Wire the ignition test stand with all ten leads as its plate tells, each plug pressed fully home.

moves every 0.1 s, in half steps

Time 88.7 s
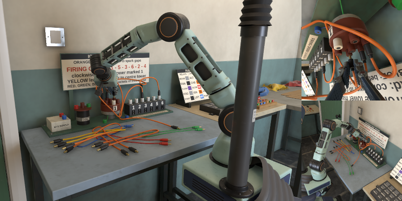C514 R450564551506556583400500507013e518490456

R504510502
R506510498
R502510498
R498508498
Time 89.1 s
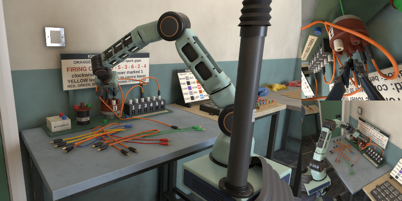C514 R451565551505556583400499506013e518489456

R498508500496500498500
hold
R498508498
hold
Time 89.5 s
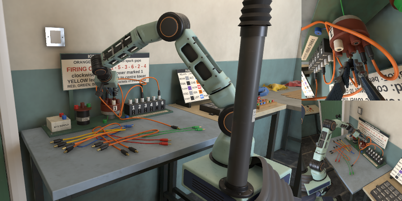C514 R450565551505556582400500506013e518489456

hold
R498508500
hold
R498512502
R500516502496500500500
R498520502
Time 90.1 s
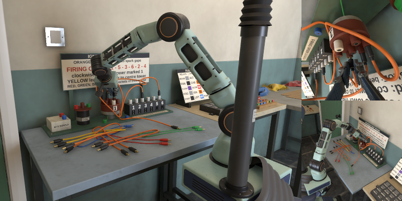C514 R450565551505557582400500507013e518490456

R498524502496500500500
R498528502496500500500
R498532502
R498536502
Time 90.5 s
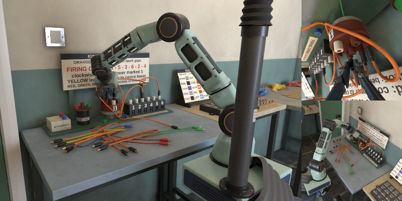C514 R450566551505557582400499507013e517490456

R498540502
R498542502
R498540500
R498546500
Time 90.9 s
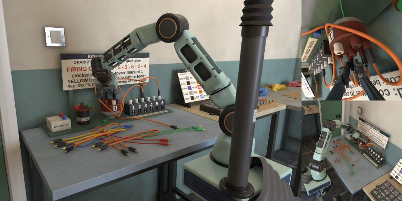C514 R451567551505556583400499507013e516490456

R498550500
R498554500
R496506504498500500500
hold
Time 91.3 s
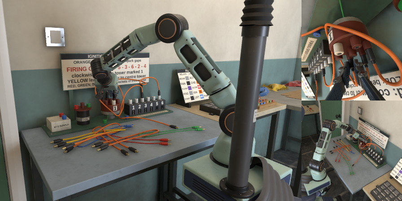C514 R450567551505555584400499507013e516490456

hold
hold
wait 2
R498500502
R498496502
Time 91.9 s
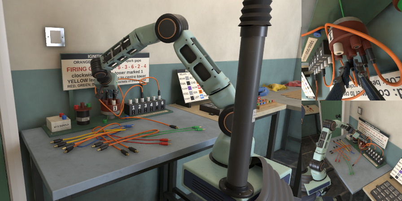C514 R450567552506556583400499507013e517490456

hold
hold
R500500500500500500500
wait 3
R500500500500500500510
